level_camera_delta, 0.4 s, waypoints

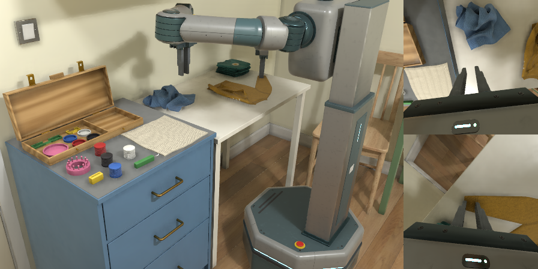R 361 774 2261, 0 100 1, -8 1 -100, 26. L -74 575 1714, -1 100 0, 63 1 78, 26. Base. Camera 1548, 0 46 89, 100 -1 0

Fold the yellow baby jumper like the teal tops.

R500500500500500500500 L499501501500500500500 B500500500
